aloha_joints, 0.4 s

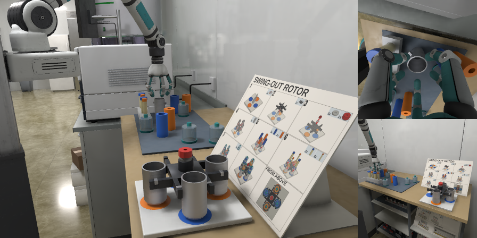R joints -18 49 92 0 39 81, 615 179 121, 1 0 -100, 45 -89 0, 63, tips 0 -40 146, 38 -12 147, 23 31 146, -23 32 147, -37 -12 147. Torso joints 839. Base. Camera -87 -1059 376, 53 80 -27, 83 -56 -3
[-0.311, 0.849, 1.600, 0.002, 0.685, 1.414, 0.40, 0.000, -0.040, 0.146, 0.038, -0.012, 0.147, 0.023, 0.031, 0.146, -0.023, 0.032, 0.147, -0.037, -0.012, 0.147, 0.839, 0.000, 0.000, 0.000]

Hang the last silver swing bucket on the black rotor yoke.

[-0.308, 0.899, 1.579, 0.007, 0.665, 1.422, 0.36, 0.000, -0.036, 0.146, 0.033, -0.011, 0.147, 0.021, 0.028, 0.146, -0.020, 0.028, 0.147, -0.032, -0.010, 0.147, 0.839, 0.000, 0.000, 0.000]
